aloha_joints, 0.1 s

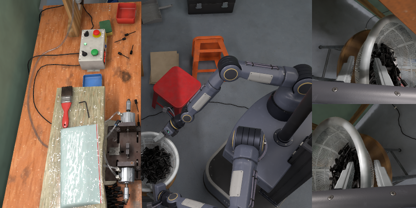R joints -40 93 7 67 11 -10 14, 451 346 611, 33 65 -69, 28 -76 -58, 38. L joints 121 68 59 103 -26 7 -21, 291 573 613, 73 7 -68, 61 -51 60, 37. Torso joints 394. Camera -73 817 2208, 36 -33 -87, -72 -69 -4
[2.105, 1.185, 1.029, 1.805, -0.448, 0.125, -0.364, 0.34, -0.702, 1.619, 0.125, 1.170, 0.188, -0.166, 0.236, 0.34, 0.394]

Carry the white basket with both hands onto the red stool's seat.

[2.090, 1.188, 1.019, 1.798, -0.447, 0.116, -0.361, 0.34, -0.704, 1.629, 0.123, 1.152, 0.190, -0.161, 0.236, 0.34, 0.394]
